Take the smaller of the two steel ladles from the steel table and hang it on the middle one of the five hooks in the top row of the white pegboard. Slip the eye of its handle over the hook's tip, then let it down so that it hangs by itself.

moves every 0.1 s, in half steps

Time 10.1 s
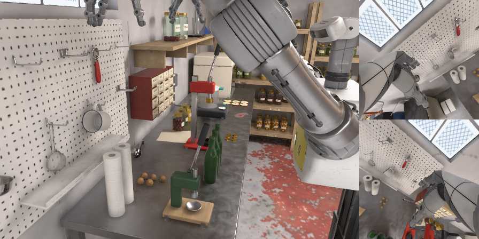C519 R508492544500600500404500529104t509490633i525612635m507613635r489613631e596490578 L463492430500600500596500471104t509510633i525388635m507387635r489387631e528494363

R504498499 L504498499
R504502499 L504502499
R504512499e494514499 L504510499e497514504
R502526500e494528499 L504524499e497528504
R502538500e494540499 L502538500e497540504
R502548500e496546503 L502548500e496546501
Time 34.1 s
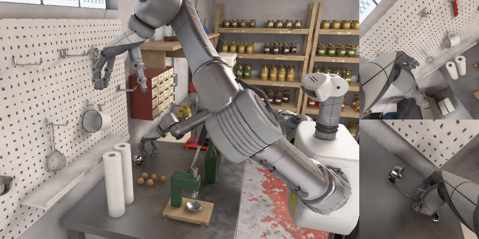C519 R460664586493600502403493525024t515530634i525570635m507571636r488571632e574595594 L463532430500600500596500471104t509510633i525388635m507387635r489387631e528535363

R494496469503512504500
R497496478500508502500
R499496490
hold
hold
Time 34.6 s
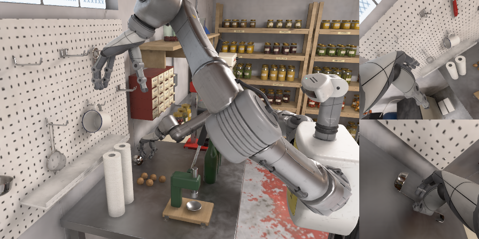C519 R458663581492600503405491531024t515530634i525570635m507571636r488571632e572596593 L463532430500600500596500471104t509510633i525388635m507387635r489387631e528535364

hold
R506500497503498508500
R509502493506496513500
R513504492504496514500
R511500494504498512500
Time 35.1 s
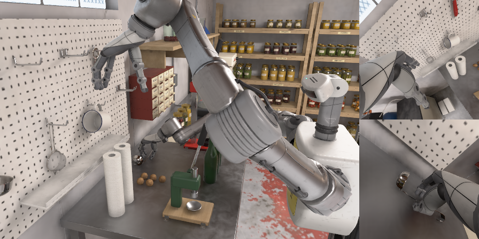C519 R459664580485599505406484529024t515530634i525570635m507571636r488571632e575598595 L463532430500600500596500471104t509510633i525388635m506387635r489387631e528535364

R508500497501498508500
hold
R502500498
hold
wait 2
Rt500502501i500496500m500496500r500496500
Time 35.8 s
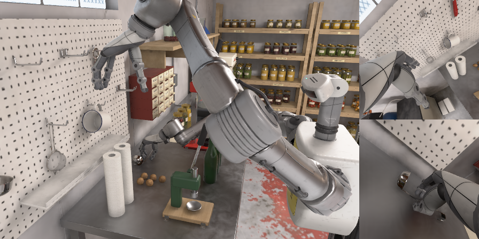C519 R460664580482598505406481528023t515531634i525570635m507571636r488571632e577600596 L463532430500600500596500471104t509510633i525388635m507387635r489387631e528535364

Rt501504501i500495500m500494500r500494500
Ri500495500m500494500r500494500
Rt501506500i500495500m500494500r500494500
Rt501506500i500495500m500494500r500494500
Rt501506500i500495500m500494500r500494500
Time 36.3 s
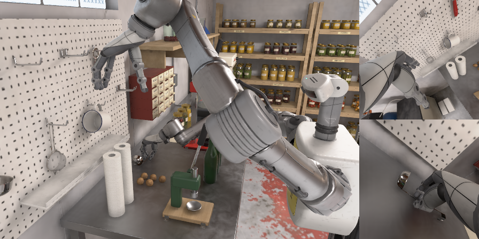C519 R460664580482598505406481528009t516537635i525563636m507562636r488562632e577600596 L463532430500600500596500471104t509510633i525388635m507387635r489387631e528535364

Rt501505500i500494500m500494500r500494499
Rt501506500i500494500m500494500r500495499
Rt500503499i500498499m500498499r500499499
Rt501509497i499497498m499498498r501499500
Rt502516494i499495497m499497497
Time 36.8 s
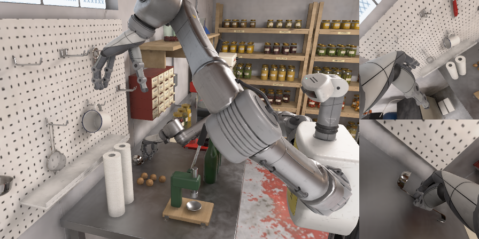C519 R460664580482598505406481528002t517540635i525559635m507558636r489558632e577600596 L463532430500600500596500471104t509510633i525388635m506387635r489387631e528535364

Rt502518493i498493497m499495497r500499500
Rt502516494r500497499
R502496500t502520492i498489496m500493497r500496498
R502494500t502521491i498488495
R502484500t502522491
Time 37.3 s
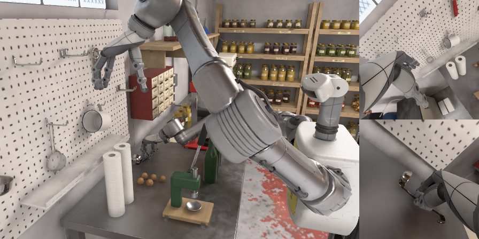C519 R460664580482598505406481528000t517542634i524558635m507558636r489557631e577600596 L463532430500600500596500471104t509510633i525388635m506387635r489387631e528535364

R504468497t502521492
R507452495t502521492r500498499
R513440492t501520492
R519438489t501520492i498487494m499493496e508458503
R523440489t501519492i498486494
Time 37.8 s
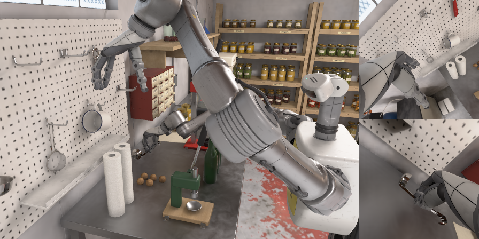C519 R462653579481598505406481528000t517544634i524559635m507558636r489556631e580593597 L463532430500600500596500471104t509510633i525388635m506387635r489387631e528535364

R523448489t501519492
R521458489t501519492r500499500
R517470492t501519492
R513478494t501519492
R507486495t500519492r500498499
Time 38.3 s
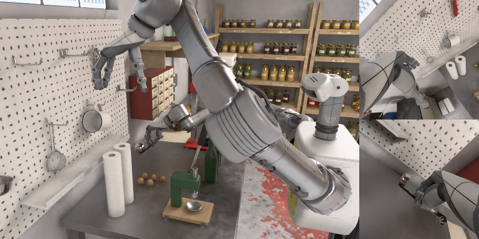C519 R466643577482598505406481528000t517544634i524559635m506558635r489557631e583587599 L463532430500600500596500471104t509510633i525388635m506387635r489387631e528535364

Rt500519492
R502498498t500519492
Rt500519492
Rt500519492
R505488491502496500500t500519492
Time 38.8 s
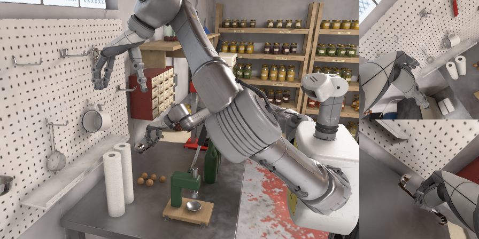C519 R466643577482598505406481528000t517544634i524559635m506558635r489556631e583587599 L463532430500600500596500471104t509510633i525388635m506387635r489387631e528535364

R505470479508492497500t500519492
R507446463513484494500t499519492
R509424444519474489500t499519492
R510410436521470489500t499519492e481434476
R509404430523468489500t499519492
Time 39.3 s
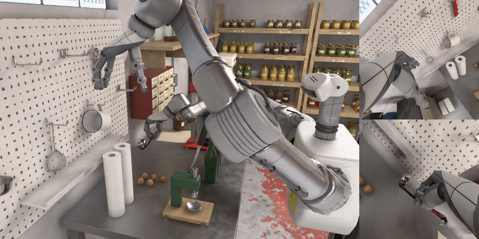C519 R468629567486598515402484510000t517544633i524559635m506558635r489556631e582577596 L463532430500600500596500471104t509510633i525388635m507387635r489387631e528535363

R509404432525468491500t499519492
R509404432525468493500t499518492
R507404432524468495500t499518492
R505404431524468495500t499518492e479442462
R503402431524468499500t498518493e479444460
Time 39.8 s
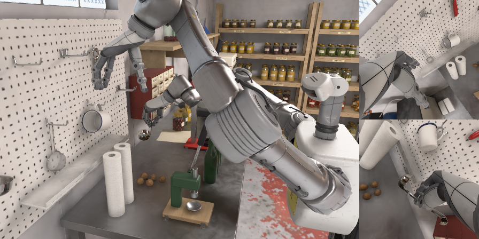C519 R469603549484593533403492476000t517543633i524559635m506557635r489556631e578561588 L463532430500600500596500471104t509510633i525388635m507387635r489387631e528535363

R499402432525470503500t498518493e481448460
R497404434525470505500t498518493
R496406436523470509500t498518493
R492408439522470511500t498519493
R490412441522470513500t498518493
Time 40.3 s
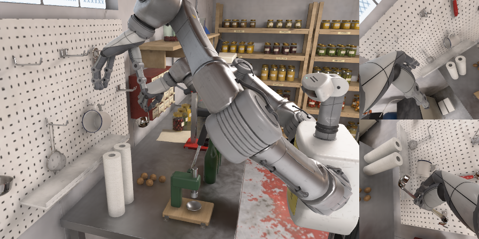C519 R467581535469584545413494452000t517543633i524559635m506557635r489556631e574550579 L463532430500600500596500471104t509510633i525388635m506387635r489387631e528535363

R488414441520470517500t498518493e488470469
R487420443521470519500t498518493
R483426444521470519500t497518493
R481434444523472519500t497518493
R478438442523472521500t497518493
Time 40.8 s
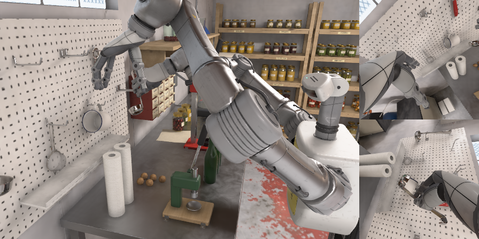C519 R461559518443566549431493428000t517543634i524559635m506557635r489556631e571543572 L463532430500600500596500471104t509510633i525388635m507387635r489387631e528535363

R478446442523472521500t497518493
R476454443523474521500t497518493
R475460445525476521500t497518493e476492469
R474466443527476521500t497518493
R472472443527474521500t497518493
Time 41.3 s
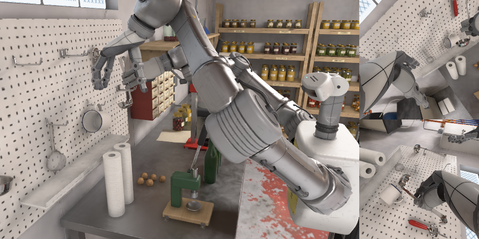C519 R453548503422543546450501414000t517543634i524559635m506557635r489557631e566540564 L463532430500600500596500471104t509510633i525388635m506387635r489387631e528535363

R470480443527476519500t496518493
R468484444527476521500t496518493
R468486442527476521500t496518493r500499500
R468488444527478521500t496518493
R467486448525480521500t496518493
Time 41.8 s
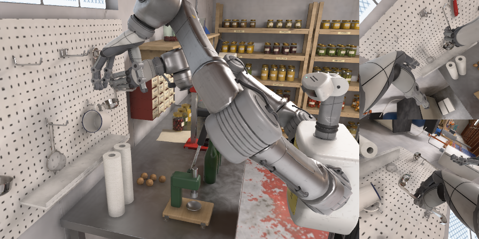C519 R443543488409519536467516407000t517543634i524559635m506557635r489557631e558542556 L463532430500600500596500471104t509510633i525388635m507387635r489387631e528535363

R466486454523480519500t496518493r500497499
R465484466520482516500t496518493
R465482480513488510500t496518493
R473482491507494507500t496518493
R484488500503496504500t495518493e493498481
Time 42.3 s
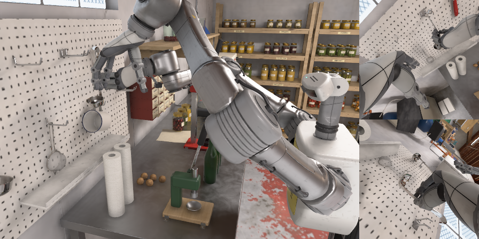C519 R434539480404506527475525406000t517543634i524559635m506557635r489556631e553544548 L463532430500600500596500471104t509510633i525388635m507387635r489387631e528535363

R494492503t495518493
Rt495518493
Rt495518493
Rt495518493
Rt495518493
Rt495518493
Rt494518493
R507498505t494518493
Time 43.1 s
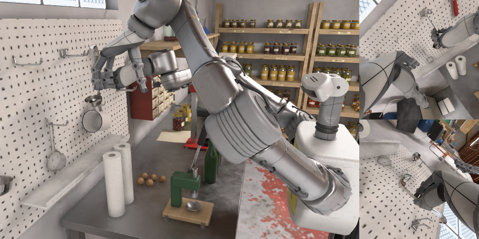C519 R433539480404505527475525406000t517543634i524559635m506557635r489556631e553543547 L463532430500600500596500471104t509510633i525388635m507387635r489387631e528535363

Rt494518493
Rt494518493
Rt494518493
Rt494517493
R502498502t494517493
R497498506t494517493
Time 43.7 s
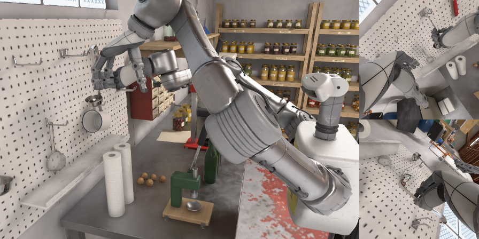C519 R433539481404505527475525406000t517543634i524559635m506557635r489556631e553543547 L463532430500600500596500471104t509510633i525388635m507387635r489387631e528535363

R487496510502500498500t494518493
R476496513501500496500t493518493
R469496512t493518493
R468498514t493517493
R468498514t493518493
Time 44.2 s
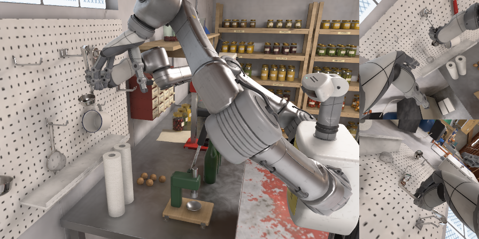C519 R425539484404507527476526406000t517543634i524559635m506557635r489556631e551542542 L463532430500600500596500471104t509510633i525388635m507387635r489387631e528535363

R468496514t493518493
R467500512t493518493
R475510511t493518493
R485522508t493518493
R495526507t493518493
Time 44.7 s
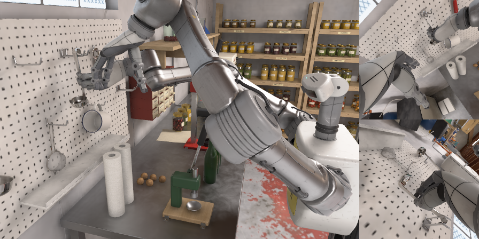C519 R418541486404507527476526406000t517543634i524559635m506557635r489556631e548545537 L463532430500600500596500471104t509510633i525388635m507387635r489387631e528535363

R503524504t493518493
R506518501t493518493
R506512501t493518493
R504506501t493518493
R504502501t493518493
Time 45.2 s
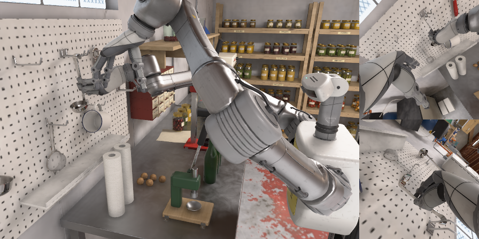C519 R418546486404507527476526406000t517543634i524559635m506557635r489556631e547548540 L463532430500600500596500471104t509510633i525388635m507387635r489387631e528535363

Rt493518493
Rt493518493
Rt495513495i499490496m500495498r500498499
Rt498504499i500497499m500498500r500499500
Rt500499500i500501500m500501500r500501500
hold
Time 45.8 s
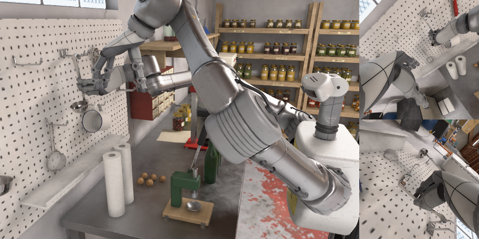C519 R417546486404507527476526406001t517541634i525560635m506558636r489557632e547548540 L463532430500600500596500471104t509510633i525388635m506387635r489387631e528535363

Ri499501500m500501499r500501500
Rt500500499i500501500m500501500r500501500
Rt500497500i500503500m500503500r500503500
Rt499492500i500507500m500508500r500509500
Rt498489501i500510500m500511500r500509499
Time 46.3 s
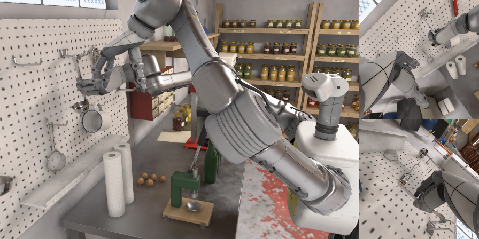C519 R418546486404507527476526406012t516536634i524565635m506564635r489563631e547548540 L463532430500600500596500471104t509510633i525388635m506387635r489387631e528535363

Rt498489500i500510500m500512500r500510500
Rt499493500r500510500
Ri501504500
Rr500504500
hold
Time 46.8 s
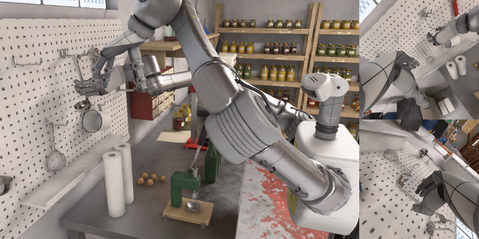C519 R417546486404507527476526406030t515528634i525574635m506574635r489574631e547548540 L463532430500600500596500471104t509510633i525388635m506387635r489387631e528535363

R506500501
R514498500
R528496496
R550494494e516492528
R567494491
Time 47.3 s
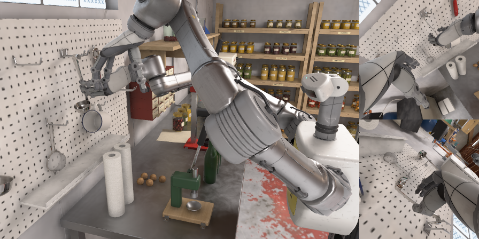C519 R424546485404507527476526407030t515527634i525574635m506574635r489574631e548547543 L463532430500600500596500471104t509510633i525388635m506387635r489387631e528535363

R582492493
R586494495
R578496496
R566498497
R550496497
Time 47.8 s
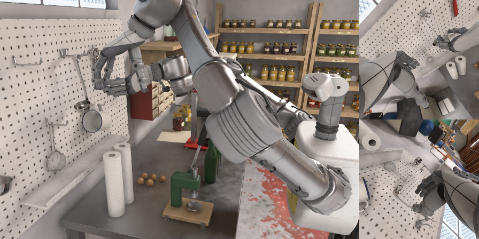C519 R443545483404507527476526406030t515527634i525574635m506574635r489574631e556545555 L463532430500600500596500471104t509510633i525388635m506387635r489387631e528535363

R534496502
R520498501
hold
hold
hold
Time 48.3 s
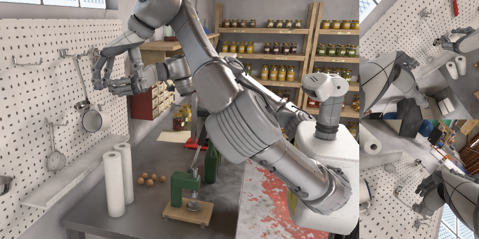C519 R446545483404507527476526406030t515527634i525574635m506574635r489574631e558544557 L463532430500600500596500471104t509510633i525388635m506387635r489387631e528535363

hold
hold
hold
hold
hold
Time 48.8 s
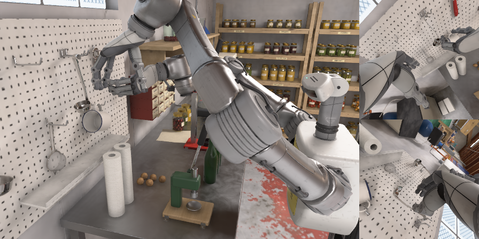C519 R446545483404507527476526406030t515527634i525574635m506574635r489574631e558544557 L463532430500600500596500471104t509510633i525388635m507387635r489387631e528535363

done
